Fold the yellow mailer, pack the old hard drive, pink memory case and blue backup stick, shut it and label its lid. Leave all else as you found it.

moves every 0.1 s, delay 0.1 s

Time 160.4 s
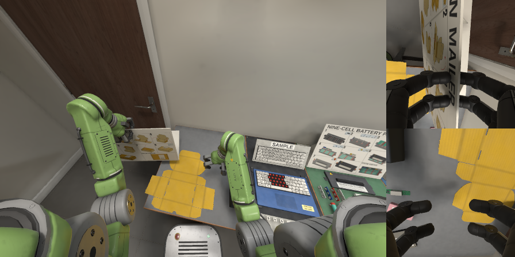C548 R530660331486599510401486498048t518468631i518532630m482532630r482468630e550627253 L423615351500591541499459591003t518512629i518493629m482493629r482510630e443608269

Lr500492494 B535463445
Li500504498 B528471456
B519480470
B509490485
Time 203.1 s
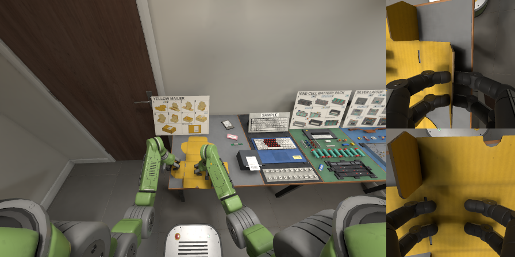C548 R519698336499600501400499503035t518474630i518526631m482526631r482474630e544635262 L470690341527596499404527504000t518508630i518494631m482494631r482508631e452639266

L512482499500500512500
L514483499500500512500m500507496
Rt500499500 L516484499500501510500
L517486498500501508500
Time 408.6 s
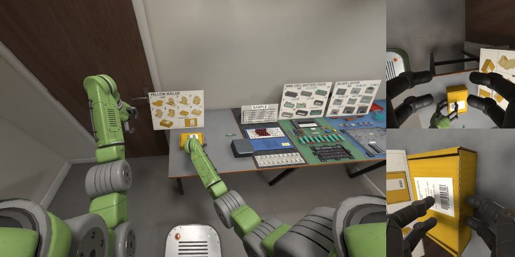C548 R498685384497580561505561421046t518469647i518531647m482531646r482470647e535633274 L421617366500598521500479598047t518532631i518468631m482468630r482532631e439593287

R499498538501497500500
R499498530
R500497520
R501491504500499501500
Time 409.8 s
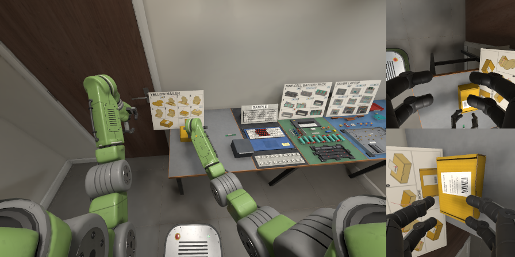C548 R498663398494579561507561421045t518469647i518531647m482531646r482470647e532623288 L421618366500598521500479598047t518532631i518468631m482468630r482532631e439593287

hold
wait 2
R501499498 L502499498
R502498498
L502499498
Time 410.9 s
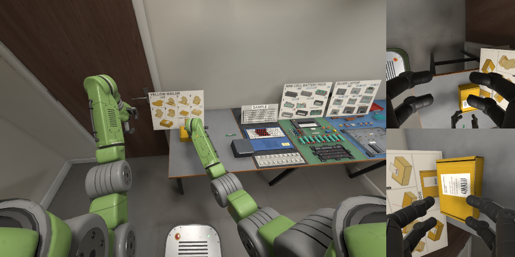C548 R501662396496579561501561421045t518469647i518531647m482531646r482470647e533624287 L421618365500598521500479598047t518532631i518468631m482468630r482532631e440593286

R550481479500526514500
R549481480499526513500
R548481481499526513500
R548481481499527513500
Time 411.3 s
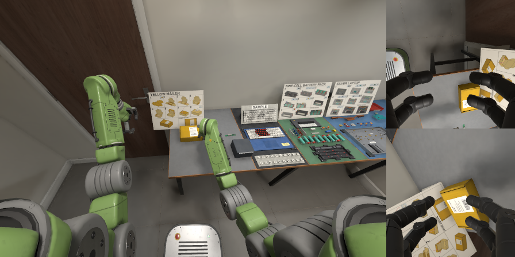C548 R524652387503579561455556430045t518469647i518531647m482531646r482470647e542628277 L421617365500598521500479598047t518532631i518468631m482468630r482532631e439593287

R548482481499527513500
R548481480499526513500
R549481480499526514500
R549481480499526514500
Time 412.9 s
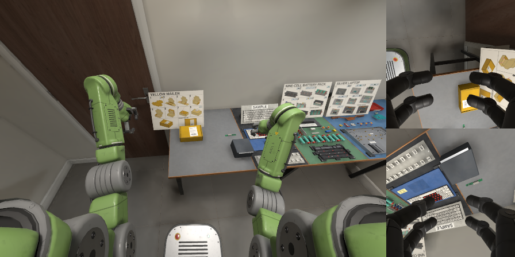C548 R591627360515588544406500533045t518469647i518531647m482531646r482470647e561621276 L421617365500598521500479598047t518532631i518468631m482468630r482532631e439593287

hold
B501498500
B505492502
R501500499 B512483504
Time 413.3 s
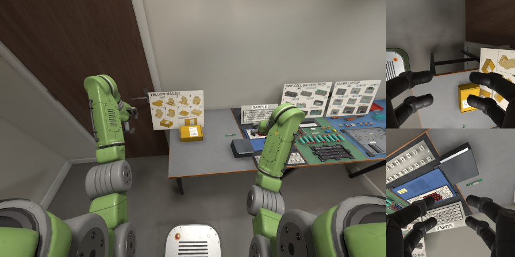C548 R591627360516588544406500533045t518469647i518531647m482531646r482470647e561621276 L421617365500598521500479598047t518532631i518468631m482468630r482532631e439593287

B518474505
B523466506
B528459507
B532452509
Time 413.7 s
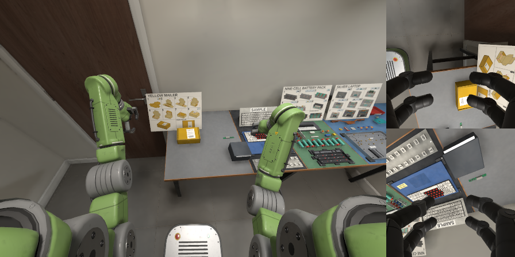C548 R592627361516588544406500533045t518469647i518531647m482531646r482470647e563621277 L422618366501598521500479598047t518532631i518468631m482468630r482532631e441593288

B535448510
B537445510
B538444510
B537445511
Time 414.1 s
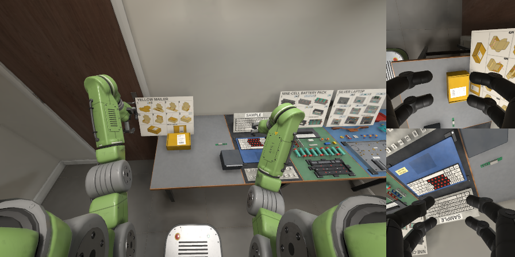C548 R591627361516588544406500533045t518469647i518531647m482531646r482470647e561621276 L421617366500598521500479598047t518532631i518468631m482468630r482532631e439593287

B536446510
B535449509
B532454509
B527460508
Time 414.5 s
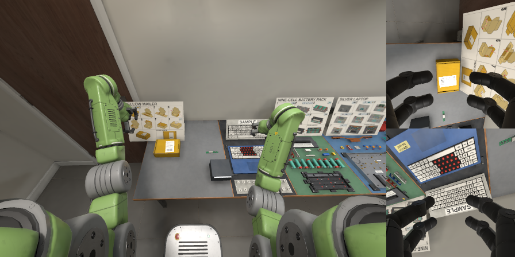C548 R590628360516588544406500533045t518469647i518531647m482531646r482470647e560621276 L421617365500598521500479598047t518532631i518468631m482468630r482532631e438593286

B522466506
B517474505
B512483503
B506492501
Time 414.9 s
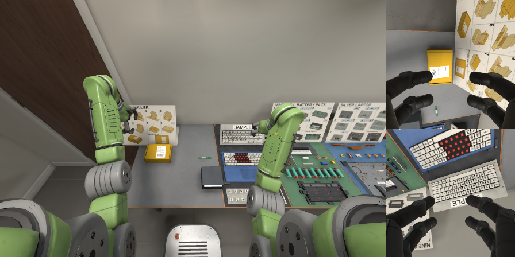C549 R590628360515588544406500533045t518469647i518531647m482531646r482470647e559621275 L421617365500598521500479598047t518532631i518468631m482468630r482532631e438593285

B506499500
B513501500
B524500500
B535499500
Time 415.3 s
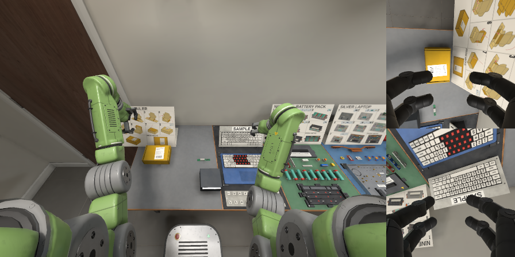C548 R590627361516588545406500533045t518469647i518531647m482531646r482470647e560621278 L421617366500598522500478598047t518532631i518468631m482468630r482532631e439593288

B542499500
B547499500
B547499500
B544499500
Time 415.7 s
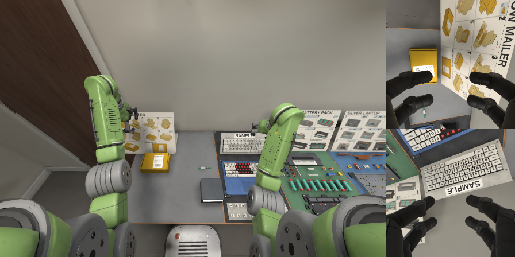C548 R590628360516588544406500533045t518469647i518531647m482531646r482470647e560621278 L421618366500598521500479598047t518532631i518468631m482468630r482532631e439593289

B538499500
B529499500
B519500500
hold
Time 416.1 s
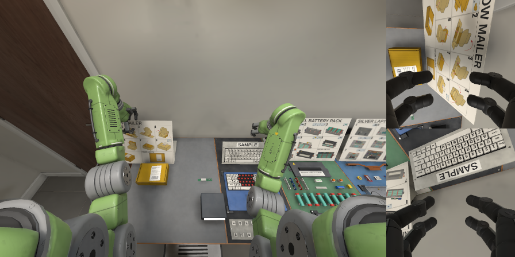C549 R591628359516588544406500533045t518469647i518531647m482531646r482470647e561621274 L421618364500598521500479598047t518532631i518468631m482468630r482532631e439593285

hold
hold
hold
hold
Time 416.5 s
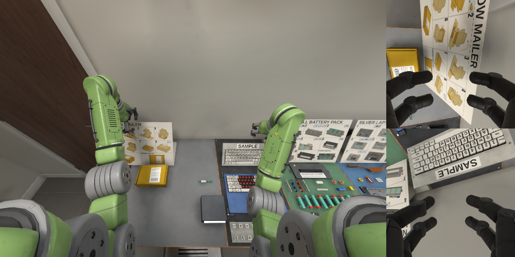C548 R591627360516588544406500533045t518469647i518531647m482531646r482470647e561621276 L421617365500598521500479598047t518532631i518468631m482468630r482532631e439593287

hold
hold
hold
hold
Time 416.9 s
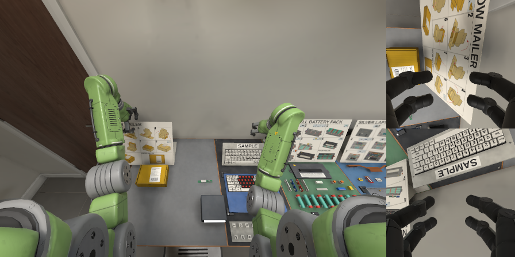C548 R591628360516588544406500533045t518469647i518531647m482531646r482470647e561621276 L421618366500598521500479598047t518532631i518468631m482468630r482532631e439593287

hold
L496507512
L493516529500501500500
L491520536500502500500
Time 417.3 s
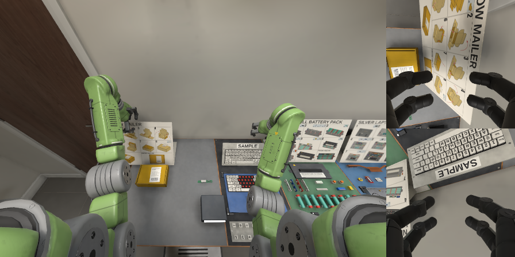C548 R591627360516588544406500533045t518469647i518531647m482531646r482470647e561621277 L420620370500598521500479598048t518532631i518468631m482468630r482532631e437594293

L491521535
L492522528501501501500
L495524519502501501500
L498524508
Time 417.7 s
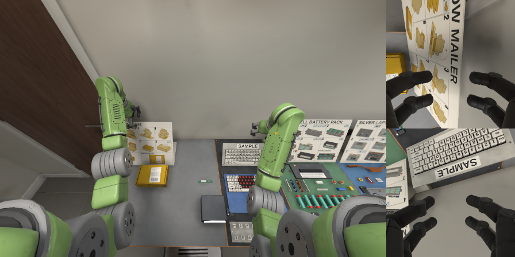C549 R591628360516588544406500533045t518469647i518531647m482531646r482470647e561621275 L417628381501598519502481598048t518532631i518468631m482468630r482532631e436595299

L499523501
L500521497
L500516498
L500509499
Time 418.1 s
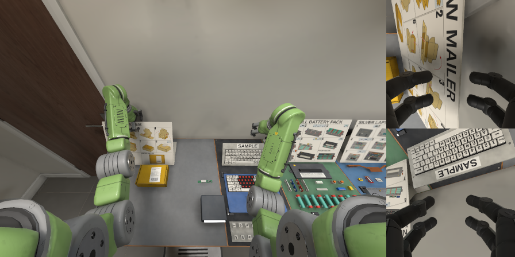C548 R591627360516588544406500533045t518469647i518531647m482531646r482470647e561621276 L416638384501598521503479598048t518532631i518468631m482468630r482532631e435601300

hold
hold
hold
hold
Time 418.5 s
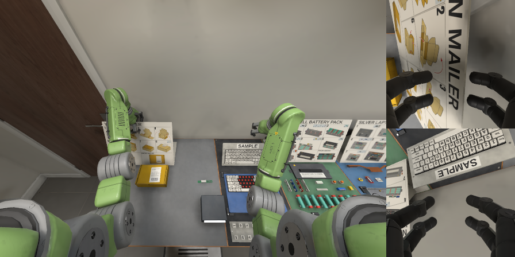C548 R591628360516588544406500533045t518469647i518531647m482531646r482470647e561621276 L417641384501598521503479598048t518532631i518468631m482468630r482532631e436602299

R500499499
hold
hold
L499499499
hold
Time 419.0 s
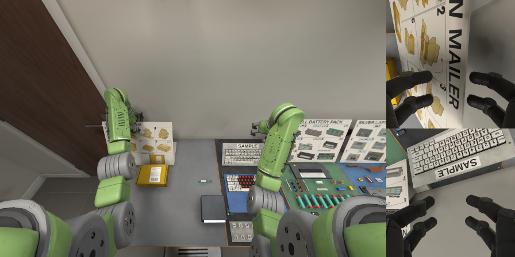C548 R591627360516588544406500533045t518469647i518531647m482531646r482470647e561621276 L416641384500598521503479598048t518532631i518468631m482468630r482532631e436602299

hold
hold
Lt500496500i500505500m500505501r500496500
hold
Li500505500m500505500r500495500
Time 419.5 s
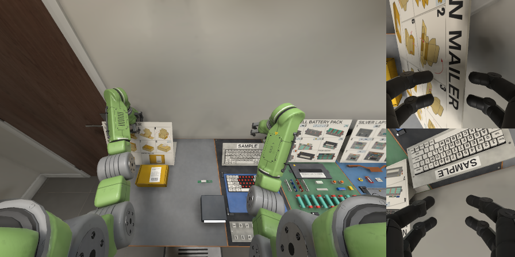C548 R591627360516588544406500533045t518469647i518531647m482531646r482470647e561621276 L416641384500598521503479598043t518530631i518470631m482470631r482530631e436602299

Lt500495500i500505500m500505500r500495500
Li500505500m500506500r500495500
Li500505500m500505500r500495500
Lt500498500i500505500m500505500r500495500
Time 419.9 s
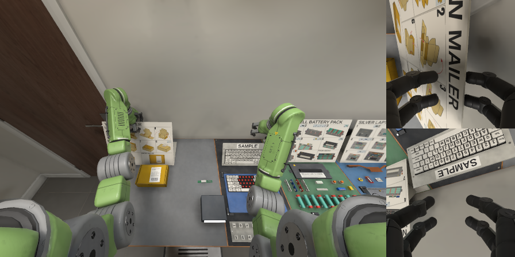C548 R591627360516588544406500533045t518469647i518531647m482531646r482470647e561621276 L416641384500598521503479598031t518524631i518477631m482477631r482523631e436602299

Lt500497500i500505500m500505500r500495500
Lt500497500i500505500m500505500r500495500
Lt500496500i500505500m500505500r500495500
Lt500496500i500505500m500505500r500495500
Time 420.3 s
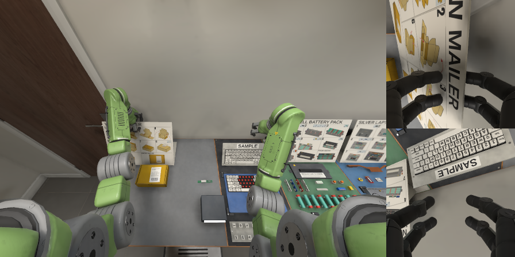C548 R591627360516588544406500533045t518469647i518531647m482531646r482470647e561621276 L416641384500598521503479598023t518521631i518482631m482482631r482518631e436602299

Lt500496500i500505500m500505500r500495500
Lt500496500i500505500m500505500r500495500
Lt500496500i500505500m500506500r500495500
Lt500495500i500500499m500501500r500499500
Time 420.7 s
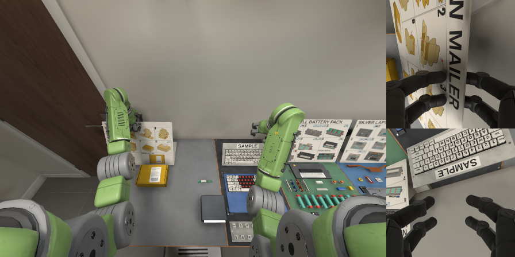C548 R591627360516588544406500533045t518469647i518531647m482531646r482470647e561621276 L416641384500598521503479598012t518516631i518488631m482488631r482513632e436602299

Lt500495499i500499499m500500499
Lt500498499i500498500
Lt500499498i500505499m500506497r500494497
Lt500498497i500509496m500510495r500491495
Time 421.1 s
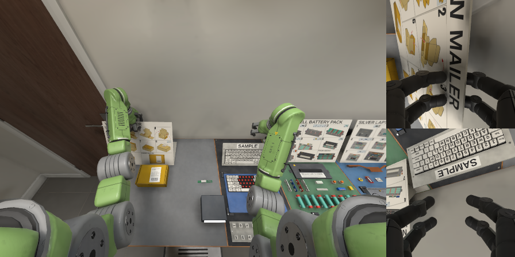C548 R591628360516588544406500533045t518469647i518531647m482531646r482470647e561621276 L416641384500598521503479598010t518512631i518487630m482487631r482513631e436602299

Lt500495497i500511495m500512495r500489494
L500496493m500510496
L500491484i500507497m500508497
L500488477t500494496
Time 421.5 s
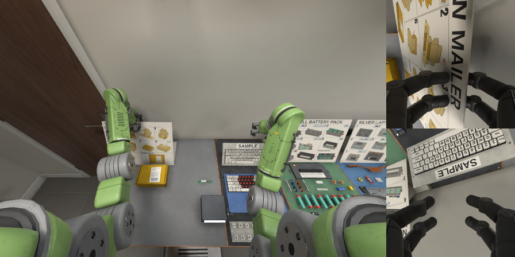C548 R591628360516588544406500533045t518469647i518531647m482531646r482470647e561621276 L416639381500598521503479598005t518513631i518492629m482491629r482512631e436602297

L500488474i500505498r500488493
L499489473
L499490473
L499491474
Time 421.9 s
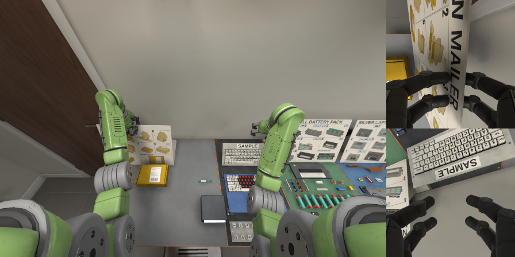C548 R591627360516588544406500533045t518469647i518531647m482531646r482470647e561621276 L416635370500598522503478598004t518511630i518491629m482491630r482511630e437604289

L499492474
L499489473t500497498i500506497r500491495
L499483473502500500500m500508496r500492495
L499475475505500500500r500493496
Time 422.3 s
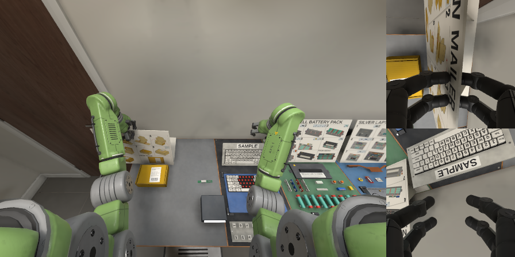C548 R591627360516588544406500533045t518469647i518531647m482531646r482470647e561621276 L416630359500597523502477597002t518510629i518493629m482492630r482509630e438604280

L500470476507500499500
L500467479511500499500
L500466483515501500500i500504498
L499467486516500500500
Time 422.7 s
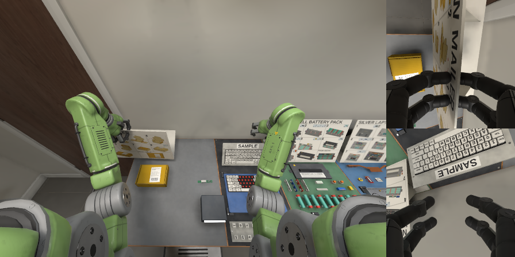C548 R591627360516588544406500533045t518469647i518531647m482531646r482470647e561621276 L416619352501594535502465594002t518511629i518493629m482492630r482509630e439604273

L499467487517500499500r500492495
Re500499501 L500474490514500499500r500491494e498514493
L500487494i500504498
L500496498
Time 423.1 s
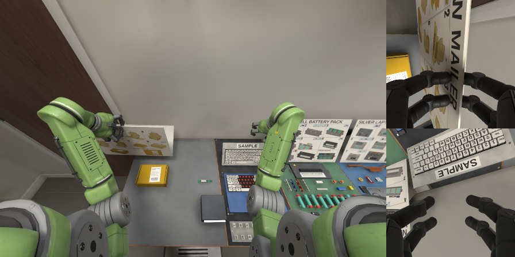C548 R591627361516588544406500533045t518469647i518531647m482531646r482470647e561620276 L415607349501584554502446584003t518511630i518493629m482492630r482510631e439609267

hold
hold
hold
L500498498501500500500
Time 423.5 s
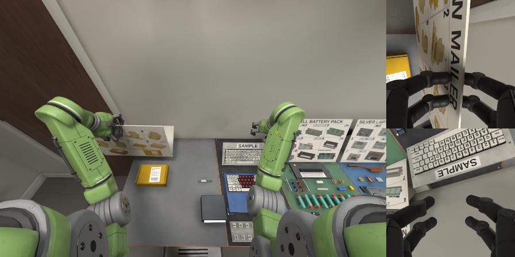C548 R591627360516588544406500533045t518469647i518531647m482531646r482470647e561620276 L415607349501584554502446584003t518512630i518493629m482492630r482511631e439609267

B495498500
B487496500
B478493500
B469490500
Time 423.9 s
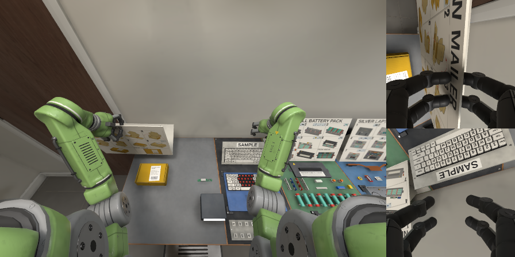C549 R591627360516589544406500533045t518469647i518531647m482531646r482470647e561619275 L416607348501584554502446584003t518511630i518493629m482492630r482510631e439609266

B461487500
B453485500
B447483500
B442481500
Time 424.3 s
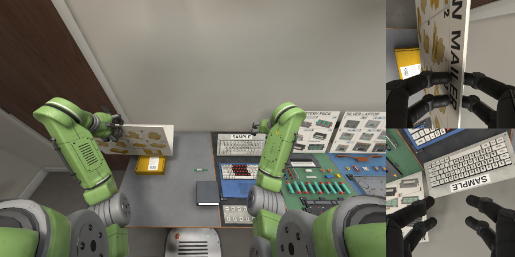C548 R591626360516588544406500533045t518469647i518531647m482531646r482470647e561620275 L415606348501584554502446584003t518511630i518493629m482492630r482510631e439609266

B439480500
B435479500
B434478500
B434478500
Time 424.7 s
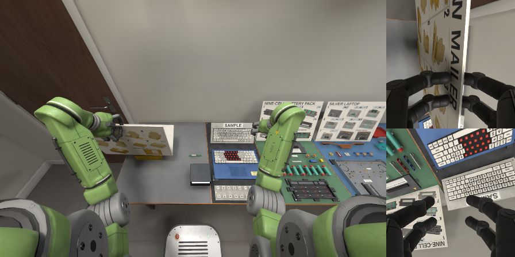C548 R591627360516588544406500533045t518469647i518531647m482531646r482470647e560620279 L415607348501584554502446584003t518511630i518493629m482492630r482510631e438609270

B435479500
B437480500
B441481500
B447482500
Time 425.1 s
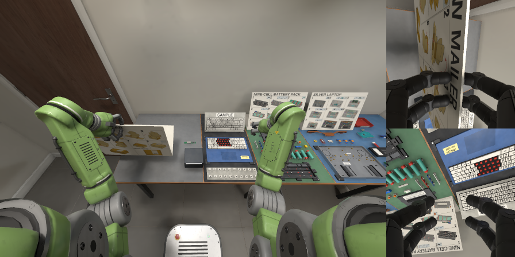C548 R590626361516588544406500533045t518469647i518531647m482531646r482470647e559620280 L415606349501584554502446584003t518511630i518493629m482492630r482510631e438609271

B454485500
B460487500
B468490500
Li500504499m500506497r500490493 B477492500
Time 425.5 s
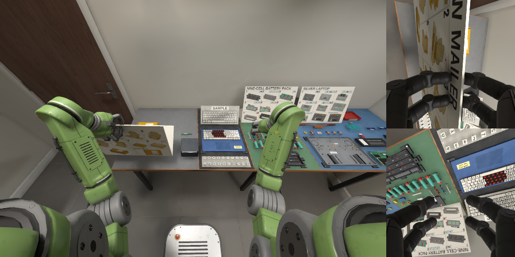C548 R590626361516588544406500533045t518469647i518531647m482531646r482470647e560620279 L415606349501584554502446584003t518512630i518493629m482492630r482510631e438609270

B486495500
hold
hold
hold
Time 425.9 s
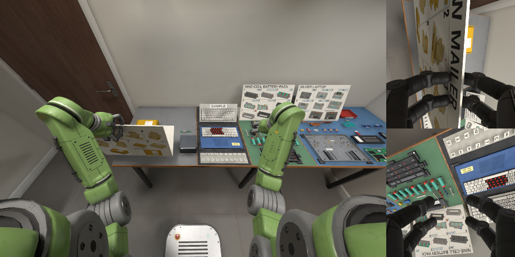C548 R590626361516588544406500533045t518469647i518531647m482531646r482470647e561620277 L415606349501584554502446584003t518512630i518492629m482492630r482510631e439609268

hold
hold
hold
hold
